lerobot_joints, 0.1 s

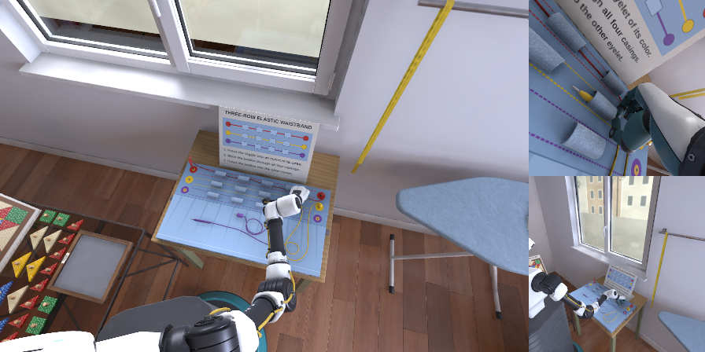R joints 14 29 70 1 -54 22, 474 -537 -2, -11 -23 -97, 90 -44 0, 0, tips 17 38 107, 19 52 108, 7 43 74, -10 40 66, -22 39 59. Torso joints 359. Base. Camera 34 -292 1118, 47 -10 -88, -22 -98 -1
{"j1.pos": 13.8, "j2.pos": 28.5, "j3.pos": 70.0, "j4.pos": 0.7, "j5.pos": -53.5, "j6.pos": 21.8, "grip.pos": 0, "thumb_x.pos": 17.3, "thumb_y.pos": 37.7, "thumb_z.pos": 106.9, "index_x.pos": 19.0, "index_y.pos": 52.4, "index_z.pos": 107.8, "middle_x.pos": 6.6, "middle_y.pos": 43.3, "middle_z.pos": 73.7, "ring_x.pos": -9.8, "ring_y.pos": 40.3, "ring_z.pos": 65.6, "little_x.pos": -21.5, "little_y.pos": 38.8, "little_z.pos": 59.4, "t1.pos": 359.2, "forward.pos": 0.0, "left.pos": 0.0, "turn_left.pos": 0.0}

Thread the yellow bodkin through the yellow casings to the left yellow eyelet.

{"j1.pos": 14.0, "j2.pos": 28.2, "j3.pos": 70.2, "j4.pos": 0.4, "j5.pos": -54.0, "j6.pos": 21.8, "grip.pos": 14, "thumb_x.pos": 17.3, "thumb_y.pos": 26.7, "thumb_z.pos": 107.9, "index_x.pos": 17.0, "index_y.pos": 69.4, "index_z.pos": 106.8, "middle_x.pos": 6.5, "middle_y.pos": 43.3, "middle_z.pos": 73.5, "ring_x.pos": -9.8, "ring_y.pos": 40.3, "ring_z.pos": 65.4, "little_x.pos": -21.3, "little_y.pos": 38.8, "little_z.pos": 59.4, "t1.pos": 359.2, "forward.pos": 0.0, "left.pos": 0.0, "turn_left.pos": 0.0}
